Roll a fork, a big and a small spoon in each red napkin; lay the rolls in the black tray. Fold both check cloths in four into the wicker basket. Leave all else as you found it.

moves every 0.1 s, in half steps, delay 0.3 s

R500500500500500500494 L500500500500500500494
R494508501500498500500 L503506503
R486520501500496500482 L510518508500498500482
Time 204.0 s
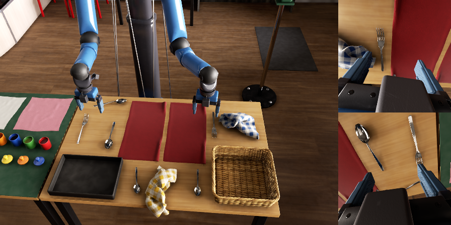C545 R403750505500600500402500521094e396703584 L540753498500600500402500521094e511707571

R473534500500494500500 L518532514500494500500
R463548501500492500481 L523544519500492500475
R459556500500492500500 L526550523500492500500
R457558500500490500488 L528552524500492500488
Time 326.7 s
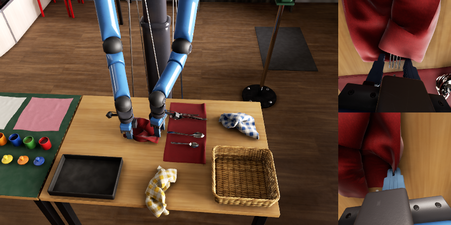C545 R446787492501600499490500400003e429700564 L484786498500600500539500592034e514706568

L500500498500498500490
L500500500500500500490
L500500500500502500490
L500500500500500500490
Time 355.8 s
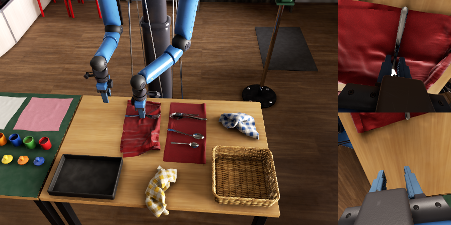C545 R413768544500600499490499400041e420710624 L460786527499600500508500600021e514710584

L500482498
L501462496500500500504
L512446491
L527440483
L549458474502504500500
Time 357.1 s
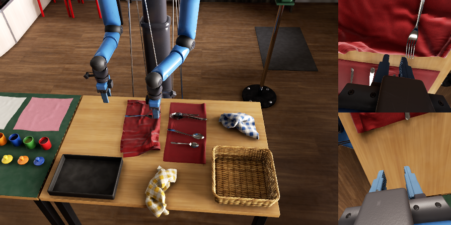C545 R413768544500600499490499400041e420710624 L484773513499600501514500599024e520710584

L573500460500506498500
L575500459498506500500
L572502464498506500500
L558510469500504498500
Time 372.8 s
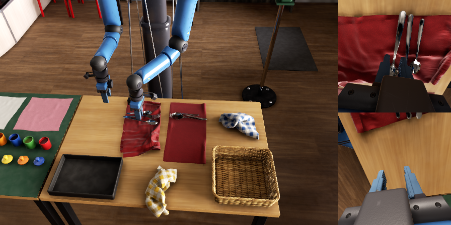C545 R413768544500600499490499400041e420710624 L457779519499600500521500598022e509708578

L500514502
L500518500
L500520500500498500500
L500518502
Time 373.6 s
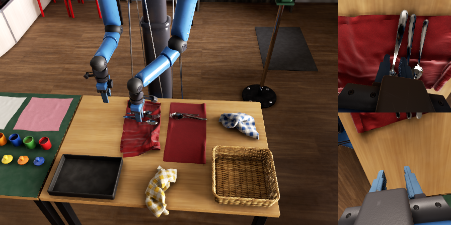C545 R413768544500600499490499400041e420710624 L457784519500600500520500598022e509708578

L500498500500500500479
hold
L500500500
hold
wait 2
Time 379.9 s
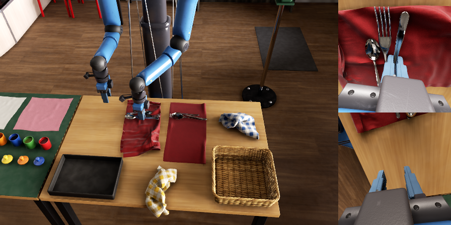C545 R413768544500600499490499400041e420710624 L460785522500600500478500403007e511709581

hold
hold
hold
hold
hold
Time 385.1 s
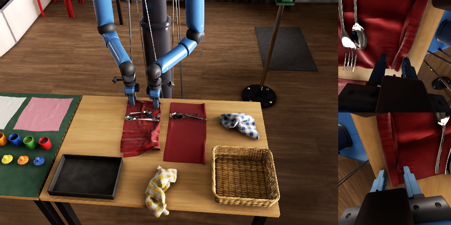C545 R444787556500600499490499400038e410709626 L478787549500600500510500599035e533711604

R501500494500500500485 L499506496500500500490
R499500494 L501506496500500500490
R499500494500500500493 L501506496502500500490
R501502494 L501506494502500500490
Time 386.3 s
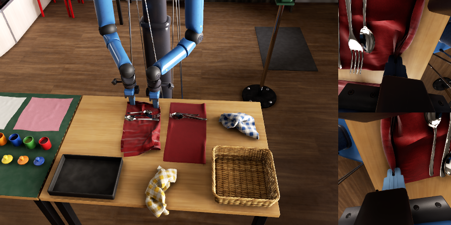C545 R444788553501600500490500400003e412710624 L477788546499600500510500599004e531711603

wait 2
R500496498 L501498498
R499486496 L501490498
R500474492 L501478496502500500500
R502466489502500501500 L501470494
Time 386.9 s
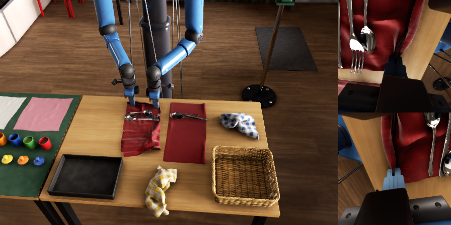C545 R444788553501600500490500400003e412710623 L477788546499600500510500599004e531711602

R502464483506500501500 L500468490504500499500
R501468477508500500500 L500470484508500498500
R499474471510500500500 L501474477510500500500
R501478469512500499500 L501480477510500500500
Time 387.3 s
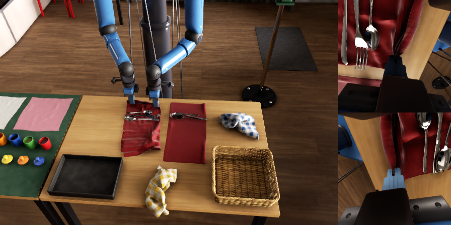C545 R444782551500600501490501400003e412710623 L477783544500600501510499599004e531711602

R502482467512500499500 L500482475512500499500
R500486465512500499500 L502484473512500497500
R500490465512500499500 L501488471512500497500
R502492465512500499500 L501492471512500499500
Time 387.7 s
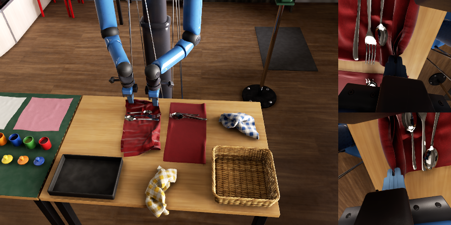C545 R444776545501600508490508401003e416711615 L477778540500600507510493599004e527712598

R501494463512500499500 L501494469512500499500
R501498463512500499500 L501496469512500499500
R501502463512500499500 L501500469512500499500
R499506463512500499500 L501504469512500499500
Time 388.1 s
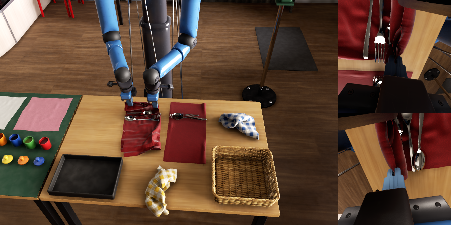C545 R444774537502598518491518402003e420711603 L477775534501599517510483598004e521711590

R500510465512500499500 L501506471512500499500
R500514467510500500500 L499508471512500499500
R498516467510500500500 L499512471512500499500
R498516467510500500500 L500512473512500499500
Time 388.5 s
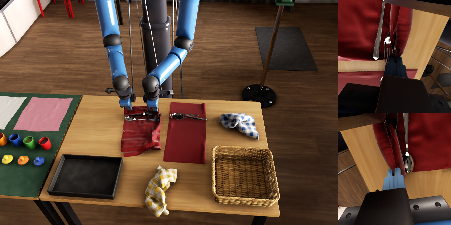C545 R444774529503596527491527404003e423710590 L478775527502596526510474596004e516709580

R499514469510500500500 L500510475510500498500
R500510475508500500500 L501508479508500498500
R500506484506500501500 L501506485506500501500
R500504490 L500504492504500501500
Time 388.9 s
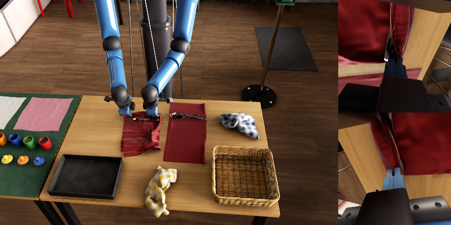C545 R444778521504593535491536407003e425706577 L477777521503593536509464593004e511706569

hold
R500500500
R500500500
R500500500502500500500 L500500500
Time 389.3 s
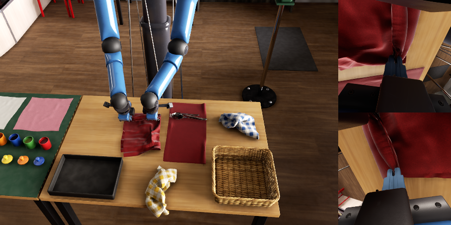C545 R443780517504592540491540409003e427702569 L477779517504591541509459591004e509702562

hold
hold
hold
hold
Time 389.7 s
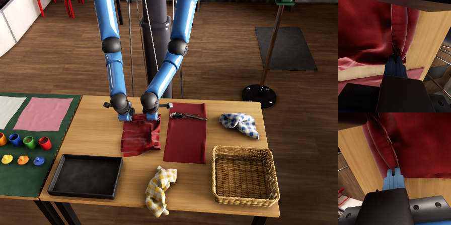C545 R443780517504591541491541409003e427702568 L477779517504591541509459591004e509702562

R499504496 L500502498
R500508492 L499508496
R499512488 L500512492
R499514488 L500512492
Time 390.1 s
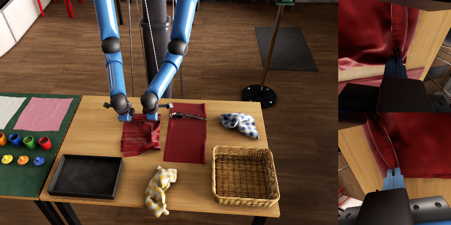C545 R443780517504591541491541409003e427702568 L477779517504591541509459591004e509702562

R500510490 L500508492
R499506494500500500516 L501506496500500500515
R499502496
hold
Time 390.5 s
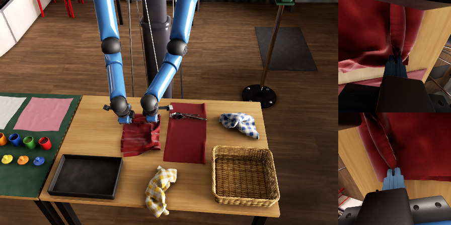C545 R443783514504591541491541409003e427699563 L477782515504591541509459591004e508701559

hold
hold
hold
hold
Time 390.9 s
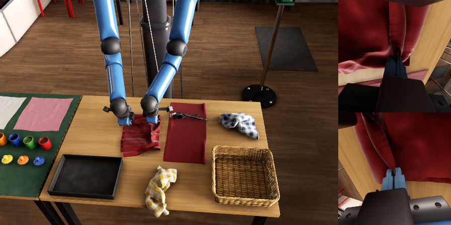C545 R443783514504591541491541409013e427699562 L477782515503591541509459591004e507701559

hold
hold
R501490487496500501504 L499492488496500499504
R500478473492500500510 L500480473494500499510
R502468456488500501500 L500470459488500501500
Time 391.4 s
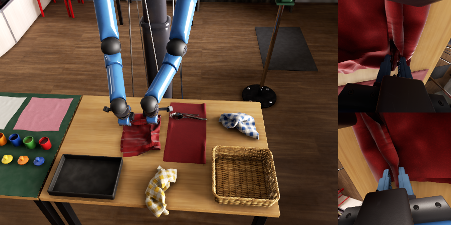C545 R443783514504591541491541409019e427699562 L477782515504591541509459591019e507701559

R502462442484500502514 L501466446484500502514
R504462433480500501500 L502466440482500502500
R506466431480500501504 L503468437480500501504
R508466430480500501500 L505470437480500501500
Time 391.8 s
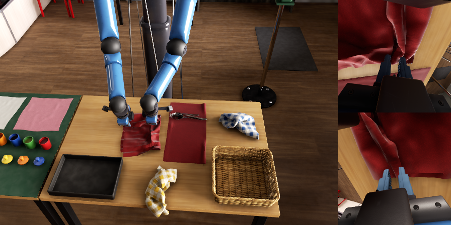C545 R443779508503593536491536407021e427698562 L477778509503593535509464593023e507700558

R508466430480500501504 L505468435480500501504
R508468432480500503500 L505468435480500501500
R506468433480500503500 L505470437480500501503
R506472439482500500500 L503472444480500503500
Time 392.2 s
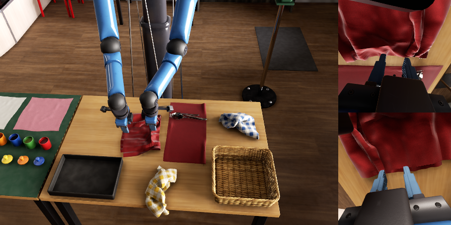C545 R444770491502598519491519402041e429694555 L478770493502598520510480598041e508698554

R504476450484500500504 L503476454484500502500
R504482464488500501500 L504484466490500500500
R503488477492500502500 L501488479492500500500
R501494487 L500494490
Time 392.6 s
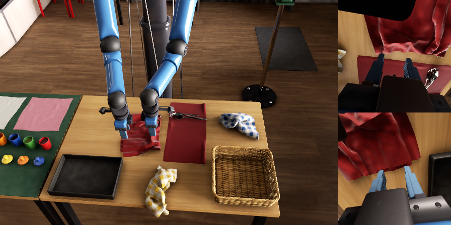C545 R445764476501600505491505401045e430690550 L478764480500600505510495599044e508696551

hold
hold
hold
R500504502 L500504502
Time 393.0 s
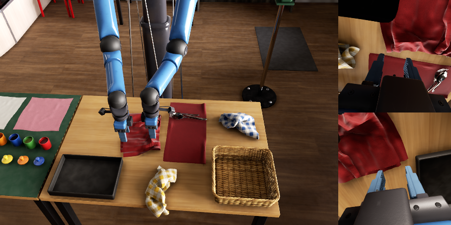C545 R446762472500600500490500400045e431689549 L478762476500600500510500600044e508696550

R500516502e499518502 L500516502e500516500
R500532500e499536502 L500532500e500534500
R500546500e498544500 L500546500e500542500
R500550498e500542498 L500550500e500542498
R500546500e500542500 L500546500e500542500
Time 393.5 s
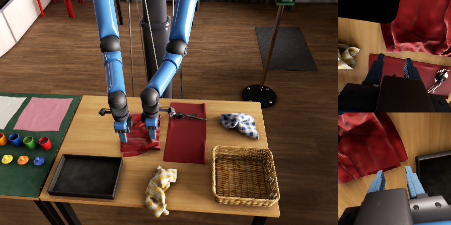C545 R446763472500600500490500400045e431690549 L478764476500600500510500600044e508697550

R500542502e499542502 L500542500e500540500
R500534502e499542502 L498534500e500540500
R500520500e499538504 L498520500e500534502
Re499518502 L500504500e500516502
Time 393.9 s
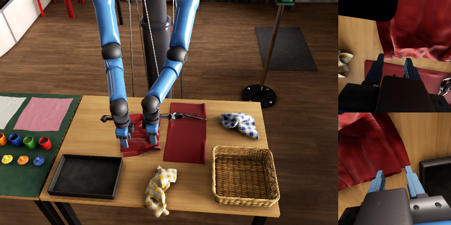C545 R446774472500600500490500400045e431700549 L479775476500600500510500600044e508707550

hold
hold
hold
hold
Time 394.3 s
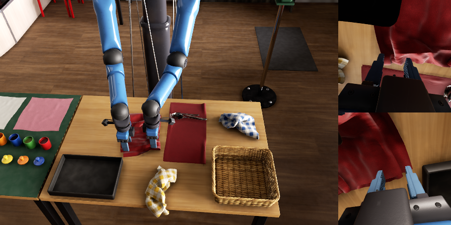C545 R446779472500600500490500400045e430707549 L478779476500600500510500600044e507714550

R499510504 L500510500
R500520508 L500518502
R500526510 L500524502
R500526510 L500526500
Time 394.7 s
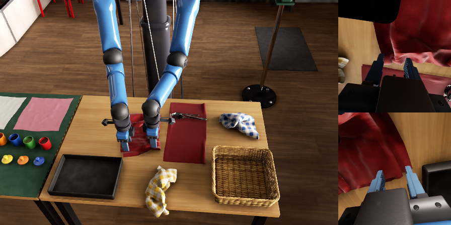C545 R446779472500600500490500400045e430707549 L478780476500600500510500600044e507713550

R500522508 L502520500
R499514506 L502514501
R501508504
R500502502
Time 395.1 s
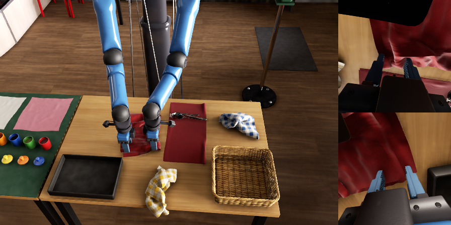C545 R446784474500600500490500400045e430707550 L478784476500600500510500600044e507713549

hold
hold
hold
R500502500 L500504500
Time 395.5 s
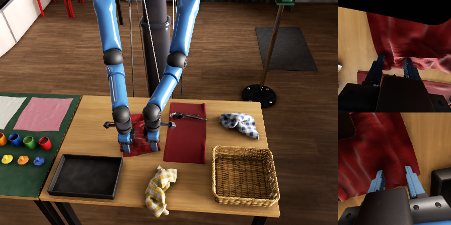C545 R446786474500600500490500400045e431707550 L479786476500600500510500600044e507713549

R500506500 L500506500
R500506500 L500506500
R500504500500500500492 L498506500500500500494
R500504502 L499506502
R499504506500500500490 L501508504500500500490
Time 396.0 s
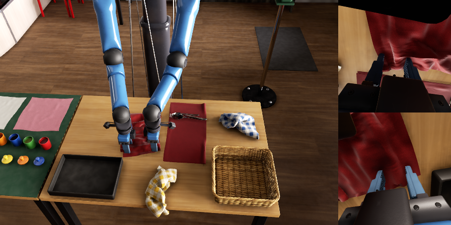C545 R446787474500600500490500400045e431707550 L479787476500600500510500600044e507713549

R499506506500500500490 L501508504500500500492
R499506506500500500490 L501508506502500500490
R501506506500500500494
R501506506500500500490 L501508504502500500490
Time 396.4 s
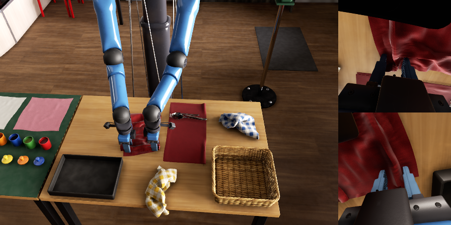C545 R446788475500600500490500400035e431707550 L479788476500600500510500600034e507713549

R500506508 L501508506
R500506508500500500494 L502508508500500500494
R500506508 L502508508
R500506508500500500495 L501508506502500500495
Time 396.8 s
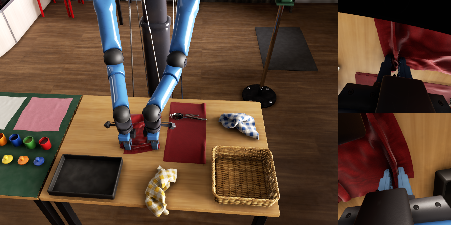C545 R446788476500600500490500400015e430709552 L479788477500600500510500600015e507713549

R500506508500500500495 L501508506502500500495
R500506508 L501508506
R499508506
hold
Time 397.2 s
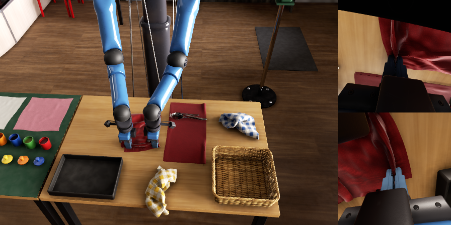C545 R446788477500600499491499400006e430710554 L479787477500600499510501600004e508714550

hold
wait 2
R498494507 L502494508
R497478511 L503478512
R496458519 L500460518
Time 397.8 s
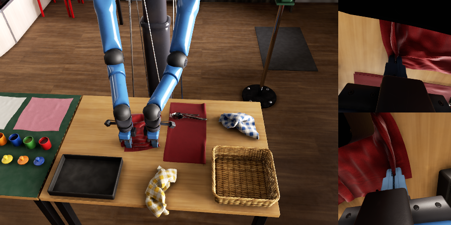C545 R446788478500600499491499400006e430711555 L479787478500600499510501600003e508714551

R497446532498500500500 L498448527498500500500
R496448542496500501500 L499448537496500501500
R495454548496500501500 L498452544496500501500
R494462553496500499500 L495460548496500499500
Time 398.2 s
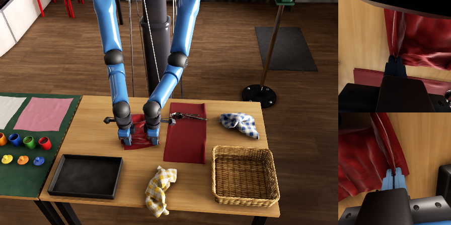C545 R445783480500600500491500400006e429714559 L479783480500600500510500600003e509716554

R495468555494500499500 L496466550494500499500
R495472557494500501500 L497472554494500501500
R496476561494500501500 L495476557494500501500
R495480563492500502500 L496480559492500500500
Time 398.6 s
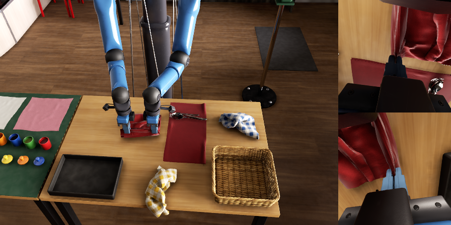C545 R445772491500600496491496401006e427721571 L478772489500600496510504599003e511721564

R495484563492500502500 L496482561492500500500
R497486563494502499500 L498486560494500499500
R497490563494502499500 L498490560494500499500
R498496562494500501500 L498496562494500501500
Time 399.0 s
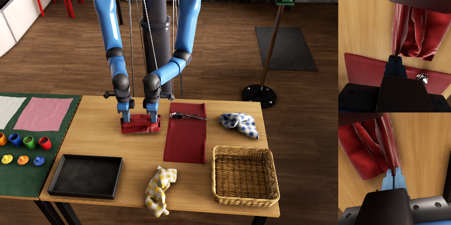C545 R444766506499599489491489401006e424727589 L478766503499599489510511599003e516727580

R499500564494500501500 L498500562494500501500
R501504564494500499500 L500504562494500501500
R501508564494500499500 L500508562494500501500
R501512564496500501500 L500512562496500499500
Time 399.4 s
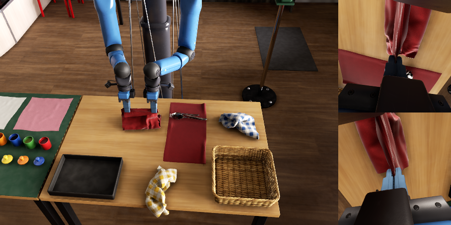C545 R443764518498599484490484402006e421729600 L477764515498599485510516598003e520728589

R501516564498500500500 L502516559498500499500
R502522561498500500500 L501520557498500500500
R502526559 L501526557
R502528559 L503530557
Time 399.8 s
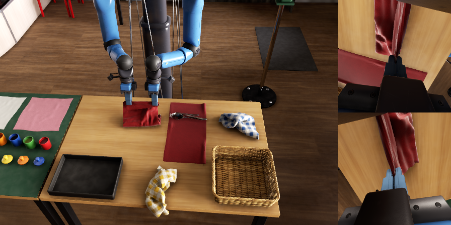C545 R444766532498598480490480403006e416729616 L478766529498598480510520598003e528729600

R503532557 L503532555
R503530549502500500500 L503530547502500500500
R502526541 L503524538
R501518531 L501518529502500501500
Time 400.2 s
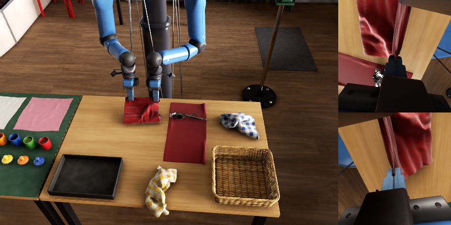C545 R445772547498598479490479403005e406726630 L479772544498598479509521597003e540727609

R501512520 L500512518
R500506508502500500500 L500506510
R500502502
hold
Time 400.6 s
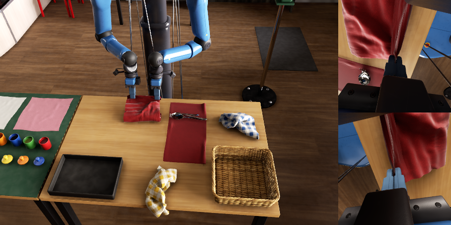C545 R446777555498598479490479403005e402724633 L479777551498598480509520597003e544726611

hold
hold
hold
hold
hold
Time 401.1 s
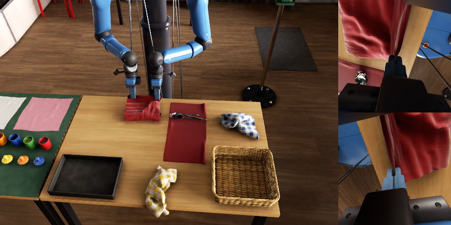C545 R446778556498598480490480402005e401724633 L479778552498598480509520598003e545726611

hold
hold
hold
hold
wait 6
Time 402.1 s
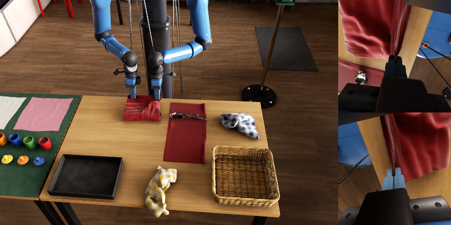C545 R446778556498598480490480402005e401724633 L479777552498598480509520598003e545726611

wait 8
R501502504502500500500 L500504500502500500500
R500506508504500499500 L500508500504500499500
R501510514508500498500 L502512500508500500500
R502514518510500500500 L502514500510500500500
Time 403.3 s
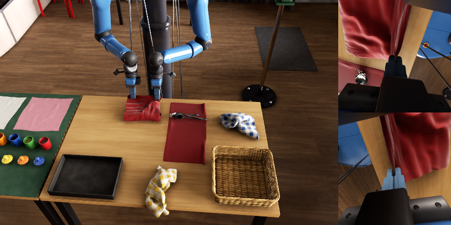C545 R446778556498598480490480402005e401724633 L479778552498598481509520598003e545726611

R502512516508500500500 L500514502508500498500
R501510514508500500500 L500510502506500499500
R498508511 L500508500506500501500
R499506506504500499521 L500506500504500501523
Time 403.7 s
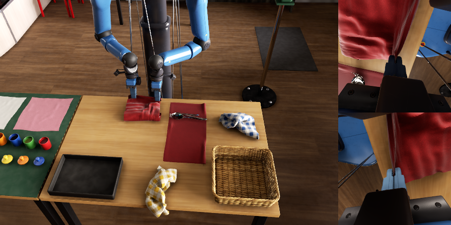C545 R446781560499599487490487401005e401724633 L480781552499599487509513599003e542727611

L500502500502500500500
hold
hold
hold
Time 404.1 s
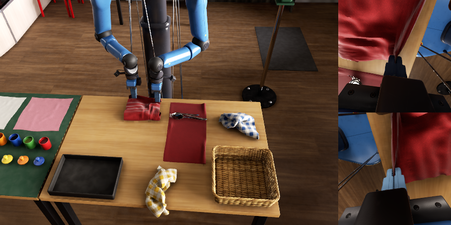C545 R446782561499599490490490401015e402724633 L480782552499600490510510599003e541727610

hold
hold
hold
R500484500504500501505 L500486502504500499504
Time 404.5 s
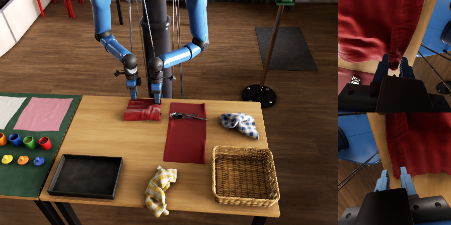C545 R446782561499599490490490401026e402724633 L480782552499600490509510599026e541727610

R500466498510500500517 L500470500508500500516
R498456484512500499500 L500458490512500499500
R495456464512500499527 L501456477514500499510
R495472444508500500500 L500470457
R491492430504500501516 L498488441504500499511
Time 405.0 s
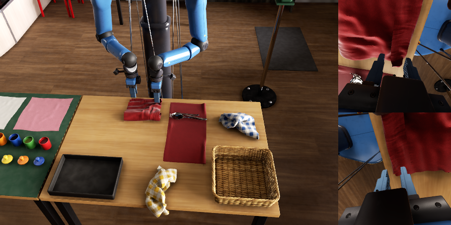C545 R446777561500600495490495401026e403724632 L480778552499600495509506599042e540727610

R492498426 L499498435
R492500426500500500511 L499500435500500500510
R493500428 L499500435
R491500430498500500505 L497500437500500498506
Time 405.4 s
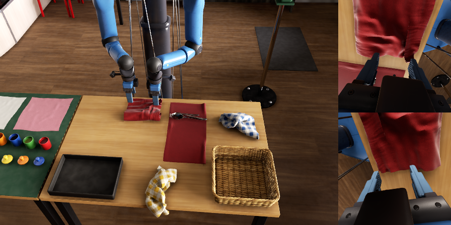C545 R444772548500600500490500400063e413728622 L479772542500600500510500600064e531729603

R493504438 L497506445
R494510450 L500514457
R497516470 L501516477498500500500
R499518488 L500516492
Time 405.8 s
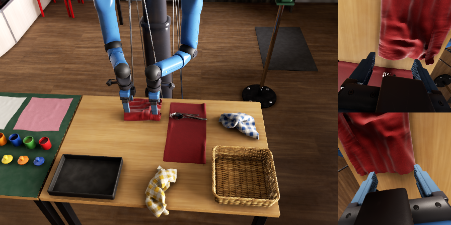C545 R442773532500600500490500400079e419729608 L479773527500600501510499600080e523729593

R500510498 L500510500
R500502502
hold
hold
